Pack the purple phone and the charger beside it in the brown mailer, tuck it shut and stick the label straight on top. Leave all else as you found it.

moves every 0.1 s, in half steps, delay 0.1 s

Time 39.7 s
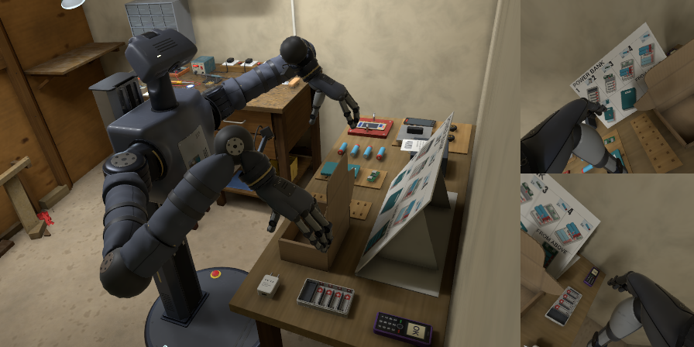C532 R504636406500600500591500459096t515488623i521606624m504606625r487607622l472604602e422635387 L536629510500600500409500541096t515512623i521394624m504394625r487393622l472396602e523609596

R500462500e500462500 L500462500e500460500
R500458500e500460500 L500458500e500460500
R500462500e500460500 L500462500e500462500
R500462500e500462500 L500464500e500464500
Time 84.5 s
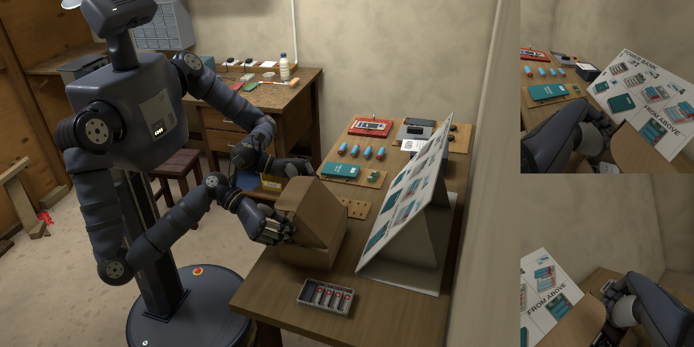C532 R500666445588547504504500400000t515541625i521557626m505555625r488554621l472551609e392674433 L518666485552547429419499441001t516464625i522447626m504449624r488448621l473451609e484663580

R504508502
hold
Rt501509497i500493498m500497499
R502506503t500503499i500498499m500499499
R500506504t500499500i500501500m500501500r500501500l500501500
R499506506t500498500i500502500m500503500r500503500l500503500
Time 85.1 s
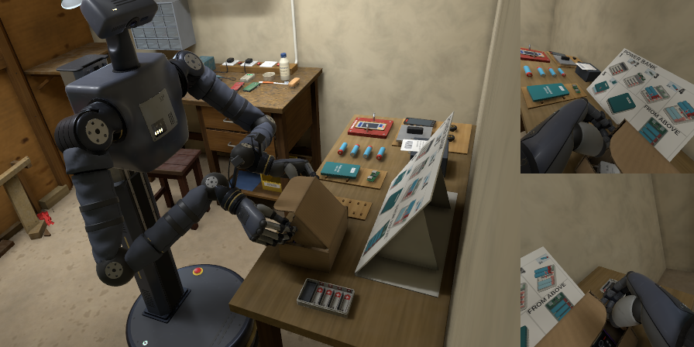C532 R500667445588547504505500400001t515540625i521557626m505555625r488554621l472551609e391674433 L518667485552547429419500441001t516464625i522447626m504450624r488448621l473451609e484663580

R496504505t500497500i500503500m500504500r500504500l500504500
R482502509t500496500i500504500m500505500r500505500l500505500
R467498512t500488500i499511499m500511500r500512501l500515500e477500493
R450490508t500481500i500518499m500516500r500518501l499518501e465496487
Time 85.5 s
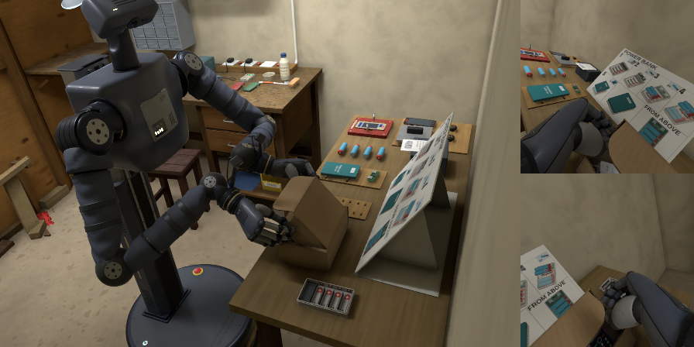C532 R498667447587548505505500400008t515537625i521561626m505559625r488558621l472555609e390675433 L519667485552547429419500441000t516463624i522447626m504449624r488448621l473451609e484663580

R443482501498498501500t500475500i500521500m500519501r500522501l499522501e459492481
R458472501495488510500t500473500i500525500m500521501r500525500l499527498e476482470
R479460501490478518500t500479499m500521500r500518500l499521497e506472458
R506454506487470525500t500488499r500513499l501513497e538466455
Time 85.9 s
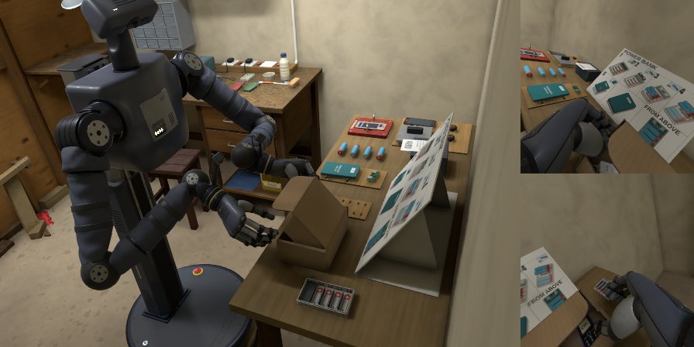C532 R487663448586551507509498400056t515511625i521584626m505580626r488582622l471582610e383673429 L518667485552547429419500441000t516463624i522447626m504449624r488448621l473451609e484663580

R523454509485466529500e559462458 Li498512495
R529454512484464531500l501502499e572456464
R532456513484464531500
R533458515487464532500 Lm501500500
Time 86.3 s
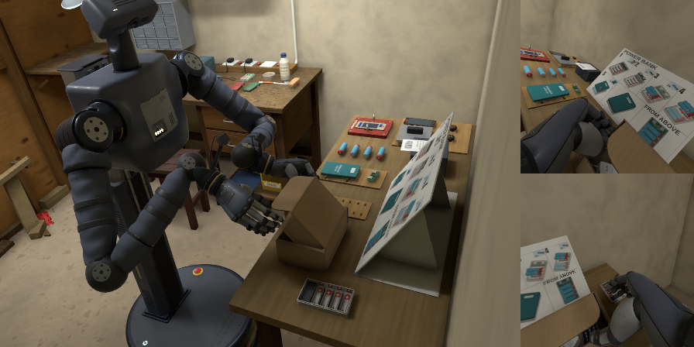C532 R490654450570569520534492406080t515500624i521594625m504594625r488595621l472595607e394664420 L518667485552547429419500441000t515463624i521447626m504449624r488448621l473451609e484663580

R535462513491464534500l501500500
R539468513497466535500l501499501
R542476514499468536500
R543482515499468536500l500501500
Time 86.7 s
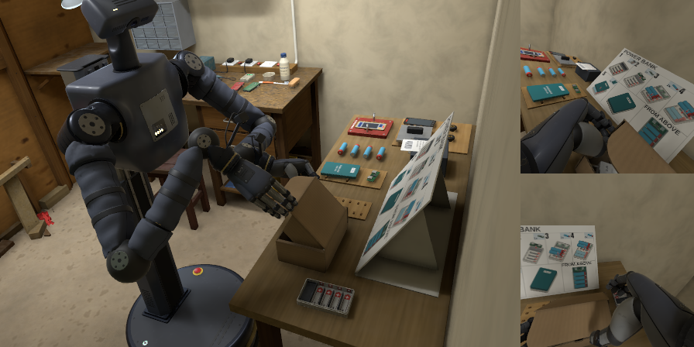C532 R496647454543585530559498419080t515499624i521594625m504594625r488595621l472595607e411654416 L518667485552547429419500441000t515463624i521447626m505449624r488448621l473451609e484663580

R544486517500466538500e574444508
R542492518498466537500e565432501
R541498516497466535500e557422497
R539504516495466534500e553428504 Li499511496m499499501
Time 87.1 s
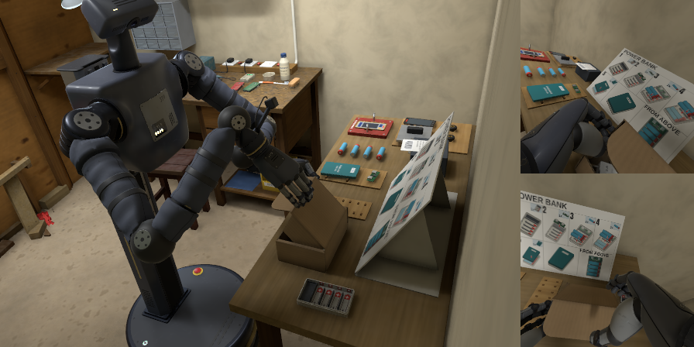C532 R504644457509593536575517436080t515499624i521594625m504594625r488595621l472596607e427642418 L518667485552547429419500441000t515463624i521447626m505449624r488448621l473451609e484663580

R537508517494466532500e552444519
R534510516494470528500e547448522
R529514515495474522500e539454520 Lt501487495m500502499
R512530511496482517500e519484514
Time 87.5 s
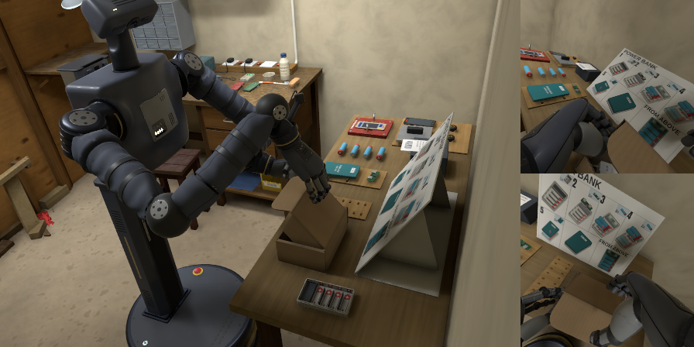C532 R511645461477593530583535456080t515499624i521594625m504594625r488595621l472596607e439628420 L518667485552547429419500441001t515463624i522447626m504448625r488448621l473451609e484663580

R495544510498490508500
R487544509499496503500
R487534506
R492520503
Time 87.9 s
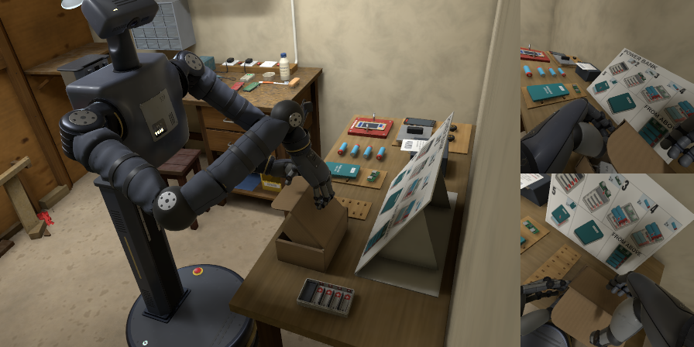C532 R511653463467591526583541463080t515499624i521594625m504594625r488595621l472596607e441628422 L519667485552547429419500441000t516463624i522447626m504449624r488448621l473451609e484663580

hold
hold
R500500500
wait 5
Lt500493498i499506498m500501500
L496504498t500501500i500501500m500501500
L494504499t500502500i500498500m500498500r500498500l500498500
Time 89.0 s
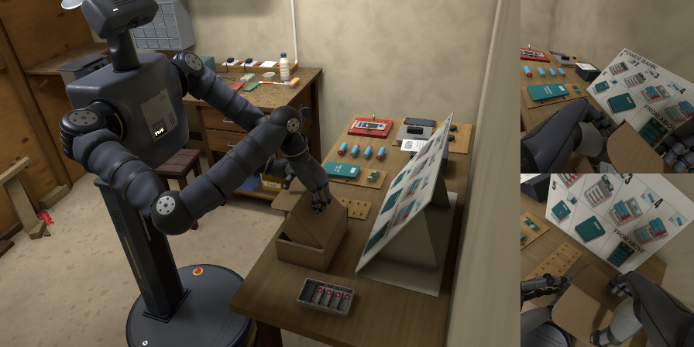C532 R510655464467591526583541463080t515499624i521594625m504594625r488595621l472596607e440630422 L519667485552547429419500441001t516464624i522447626m504449624r488448621l473451609e484663580

L491504501t500503500i500497500m500497500r500497500l500497500
L483502506t500503500i500494501m500495500r500495500l500495500
R498500501 L473498513t500507500i500489500m500490501r500491500l500488500
L466494522t499508500i500485500m500487501r500488501l499483500e483514514
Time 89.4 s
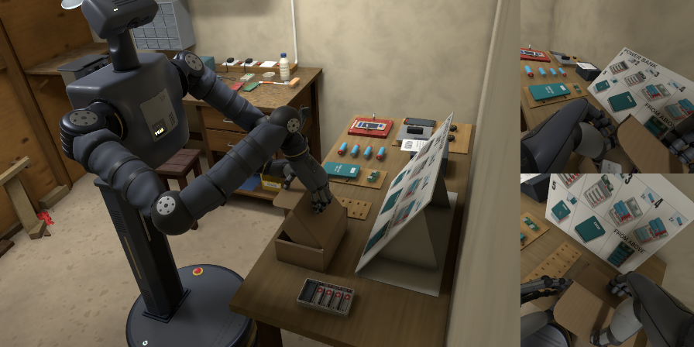C532 R510656464467591526583541463080t515499624i521594625m504594625r488595621l472596607e440630422 L516667485551548429419500442007t516467624i522443627m504446624r488445621l473448609e483664581

L466490531t499505500i499490499l500487500e473520522
Rm499500500 L468486542i499497498m500494500l500492500e470520531
L470484545i499502499r500498500l500497500e465522534
Rm499499500 L481490529e473516522
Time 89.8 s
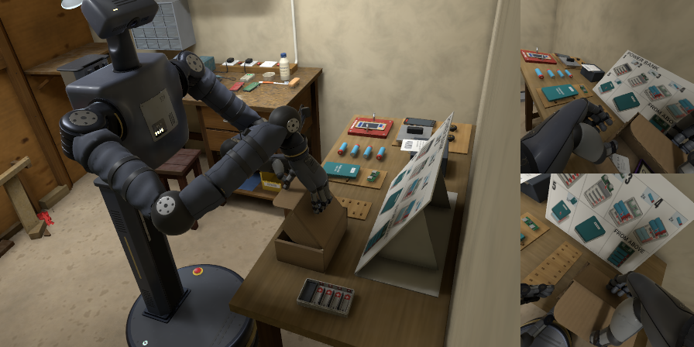C532 R510655464467591526583541463080t515499624i521594625m504595625r488595621l472596607e440629422 L509665492551548429418500442026t515474624i521431626m504434625r488433622l473432609e478668586

Li500501500
L502500499
hold
Rm500499500
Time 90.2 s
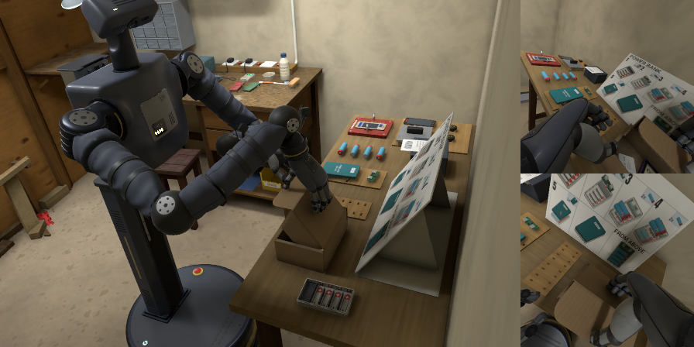C532 R510656464467591526583541463080t515499624i521594625m504595625r488595621l472596607e440629422 L507664496550548429418500442025t515474624i521433625m504433625r488433622l473431609e475670589

hold
R497502502498504497500t500510500i500491500m500491500r500491500l500493502 L510502508505502497500t500504500i500496500m500496500r500496500l500496500
R492506503496512490500t500513500i500488500m500488500r500487500l500489502 L531504523512504492500
R487512506492512484500t500513500i500488500m500488500r500487500l500488502 L555506538520506487500l500496500
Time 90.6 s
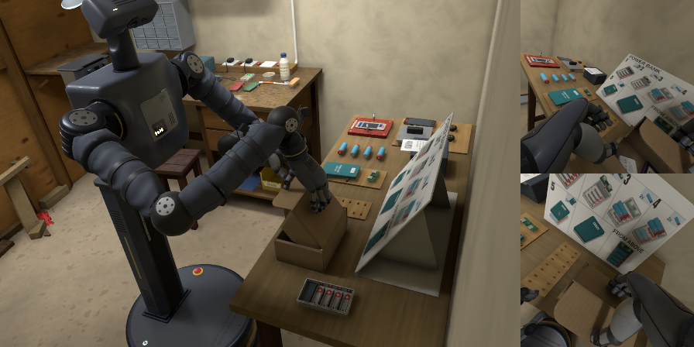C532 R510656464470592526583539460073t515503624i521590625m504591625r488590621l473591609e439630422 L509664497551549429418503443029t515475624i521431625m504431625r488431622l473429609e475669590

R485518507486506474500t500502500i500489500m500501500r500489500l500490500 L570510550526508481500e530454569
R487520506483502470500t500506500i500499500m501500500r500499500l500500499 L583510559531510478500r500499500e531442578
R493518504486500474500t500506500l500503500 L591512565534512476500e523438580
R497516502487500475500t500511500i500501500m500496500r500501500l500501500 L597510566538512474500e516436577
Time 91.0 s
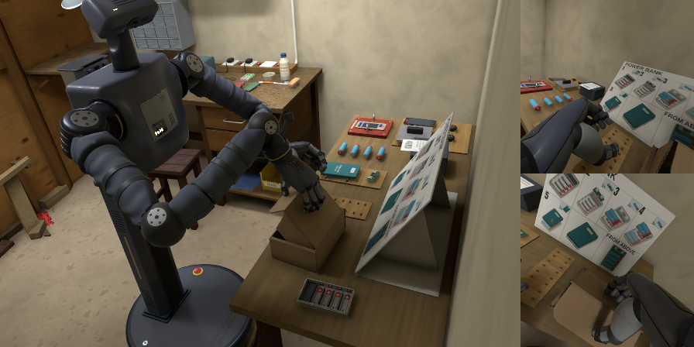C532 R508659465489598517587518454061t515508624i521581625m504587625r488580621l473582609e434634418 L525667509554556437416526452033t515477624i521429625m504429625r488428622l473426609e481660604

R498514501487500475500t500508500i500497500r500498500l500498500 L598510568539512475500e513436568
R498514501488500477500t501507500i500496500m500496500r500496500l500496500 L598508568538512474500e507440560
R497516499488500477500t501506500i500495500m500496500r500496500l500496500 L596508569538512474500e503446550
R500516500487498475500t501506500m500496500r500496500 L596510569538512474500e501452539
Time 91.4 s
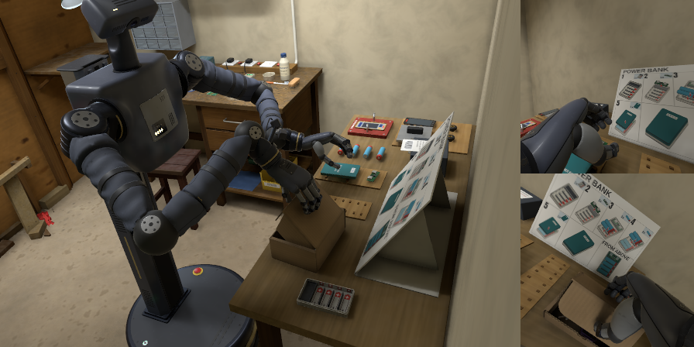C532 R508662465507599508588498453052t515514624i521579625m504583625r488578621l472581609e429637416 L547669524560561449421554471033t515477624i521429625m504429625r488428622l473426609e484646619

R500514500487500475500t500506500i500496500m500496500l500497500 L598512568538512474500
R502512499488500474500t500506499i500495499r500497500l500497500 L598516568536512475500
R502514499488500477500t500506499m500498499 L595520567536510475500
R499518498487500475500t500506499i500495499m500497499r500497500l500497500 L589520562534510476500
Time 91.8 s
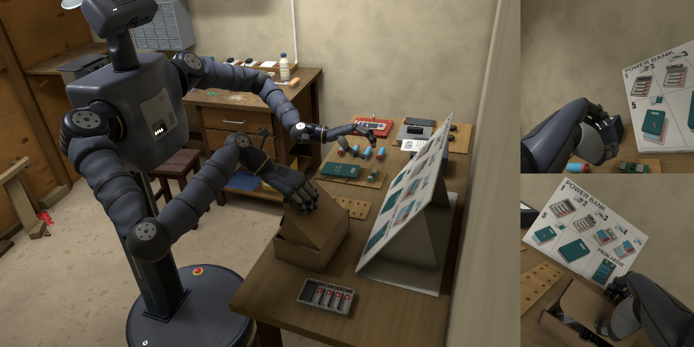C532 R508664465525597499586477454044t515518624i521576625m504579625r488575621l472576609e425641415 L569672540568561460432574496033t515477624i521429625m504429625r488428622l473426609e484638626

R494522502484500472500 L578520552530510481500e510494494
R490526504484500472500i500496500m500498500r500499500l500498500 L563518543524508485500e511496491
R490526504487500475500t500504500 L548514534517506486500e507502488
R492526503488500477500t500504500l500499500 L530510521513504491500
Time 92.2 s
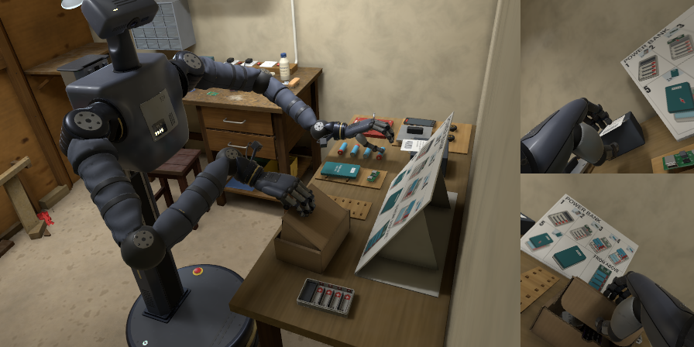C532 R507668465543589489580456458040t515520624i521574625m504576625r488573621l472574609e420646415 L585676551574558468444581517033t515478624i521429625m504429625r488428622l473426609e485636625

R492526503488500477500t500505500m500499500l500499500 L513504509
R494522502491500482500i500496500m500498500l500498500
Rt500503500i500497500
Rt500501500m500499500
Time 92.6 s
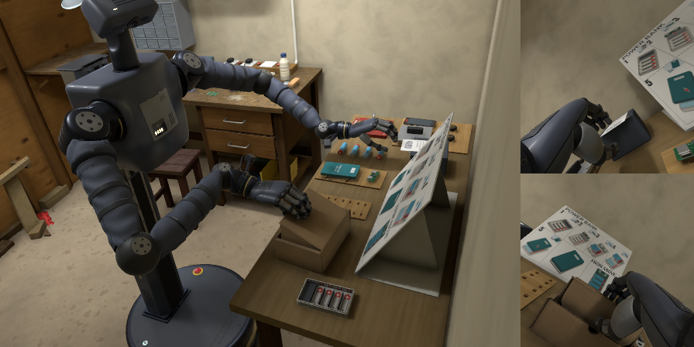C532 R506671466556581483572443462039t515521624i521574625m504576625r488574621l472572609e416650416 L588677553576558469446582522033t515478624i521429625m504429625r488428622l473426609e486637624

Ri500498500 L500502500
Rt500500501m500501500
R500506500503504508500t500501500i500499500m500501500e512496504 L505500497t500495500i500505500m500505500r500505500l500505500
R499506503509512518500t500501500i500500499m500499500 L516500495
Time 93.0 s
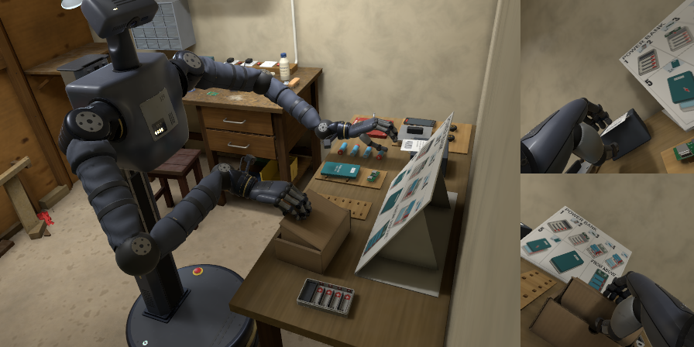C532 R506671466555582483573443461040t515520625i521575626m504576625r488574621l472572609e416651416 L588677553576558470446582521033t515477624i521429625m504429625r488428622l473426609e486637624

R499502506513514525500t500500499i500501500m500501500r500502500l500502500 L523500492t500495500i500505500r500505500l500505500
R496500505516508528500t500500499i500502500m500502500r500503500l500503500 L529500489t500496500i500505500m500505500r500505500l500505500
R492498505517502527500t500498500i500504501m500503500r500504500l500505500 L529498489t500496500i500505500r500505500l500505500
R490496506515500524500t500492500i500508500m500506500r500507500l500512500 L527498490t500496500i500505500m500505500r500505500l500505500
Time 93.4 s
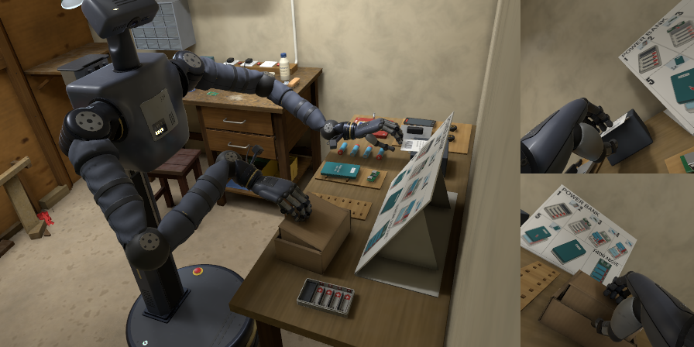C532 R505672467538592488578461451045t515519624i521577626m504580625r488577622l472574609e421650419 L593677551576558469446581521020t515471624i521436626m504436625r488435622l473433609e488638620

R492498505511500517500t500484500i500517499m500515499r500510501l501515499 L522498490t500496500i500506500m500505500r500505500l500505500
R495506503506500510500t500485500i500515499m500515499r500514500l501513499 L519500493t500496500i500506500m500505500r500505500l500505500
R497510502i500508499m500512499r500509500e501498497 L511500495t500496500i500506500m500505500r500505500l500506500
R497514502m500500501r500507499 Lt500495500i500506500m500505500r500506500l500506500
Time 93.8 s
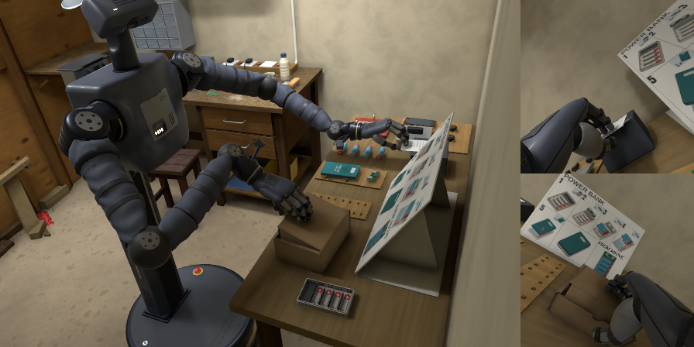C532 R503673468528596495582474449076t515503624i521594625m504596625r488590622l473591609e422649419 L598677549576558469446582521009t515467624i521443626m504442625r488441622l473439609e490639616

R497516502i500498500m500496501l500503499 Lt500495500m500505500r500506500l500506500
R497520502m500495501r499502500 Lt500495500i500500499m500505500r500506500l500505500
R497520502m500494500r499500500 L503502501t500494500m500501500
R497520502500500500500m500493500r500499500 Lt500496499i500504499m500502499r500505500l500505500
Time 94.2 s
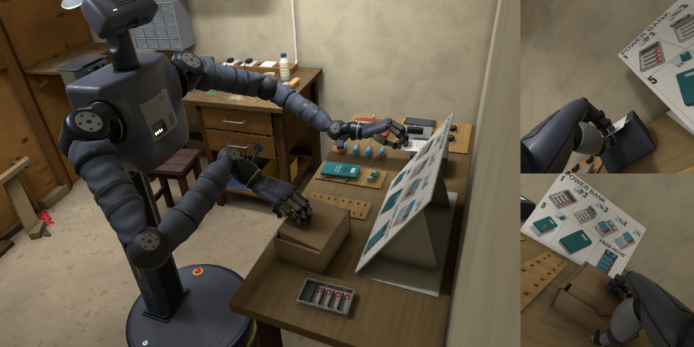C532 R502675469528596495582473449079t515501624i521593625m504597625r487595621l473594608e421650419 L598676549576558469446582521003t515464625i521446626m504445626r487448622l473446610e490640615

R498520501499500498500m500492500r500498500 Lt501491497i499507499m500503498
R500522500497500495500m500491500 Lr500503499
R498518501 Lt501489496i499506498m500503499r501503498
R498512501499500498500m500492500
